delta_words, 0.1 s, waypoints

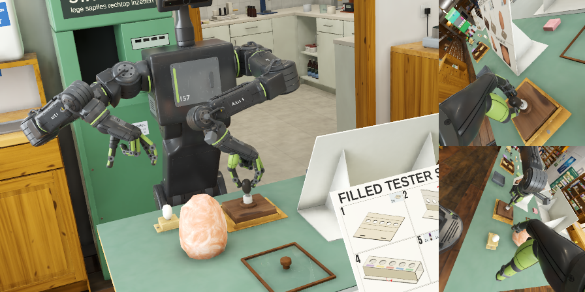R -284 472 1320, 0 100 0, 100 0 0, 96, tips 16 -12 123, 24 105 124, 6 106 125, -10 40 66, -21 39 60. L 16 576 1352, -1 100 0, -100 -1 -6, 23, tips 15 -28 124, 24 -65 125, 6 -66 125, -10 -43 56, -22 -42 51. Base. Camera 676, -3 32 95, 99 10 0

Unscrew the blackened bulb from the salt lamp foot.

R up 1 tipaway 0t500500500i501500500m500500500r500500501l500501500 L right 0 tipaway 0 open 11t501506500i500494500m500495500r500501504l500501503 B500500500
